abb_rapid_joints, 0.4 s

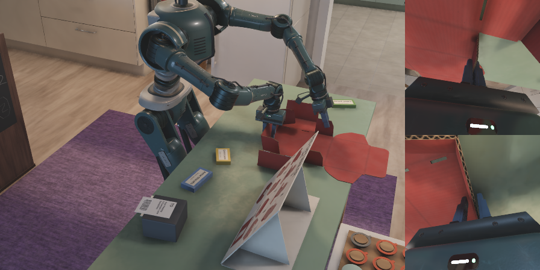R joints 74 19 -101 90 74 -75 -16, 430 -38 808, 0 0 -100, -100 -2 0, 22. L joints 86 15 -116 62 78 -51 58, 633 109 836, 38 0 -93, -1 100 0, 3. Torso joints 412. Base. Camera 842 -1604 1812, -35 77 -53, 91 42 0
T_ROB_R: MoveAbsJ [73.7,19.0,-100.5,90.4,73.8,-74.5,-15.9], vmax, fine, tool0;
T_ROB_R: g_MoveTo 22.4;
T_ROB_L: MoveAbsJ [85.6,15.0,-115.5,62.4,78.2,-50.6,58.2], vmax, fine, tool0;
T_ROB_L: g_MoveTo 3.1;
Set_torso [412.2];
Set_base [0.0,0.0,0.0];

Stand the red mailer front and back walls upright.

T_ROB_R: MoveAbsJ [72.4,18.5,-101.0,88.8,73.0,-73.5,-16.5], vmax, fine, tool0;
T_ROB_R: g_MoveTo 0.4;
T_ROB_L: MoveAbsJ [85.4,14.8,-115.5,62.0,78.4,-50.6,57.7], vmax, fine, tool0;
T_ROB_L: g_MoveTo 0.3;
Set_base [0.0,-0.1,0.0];
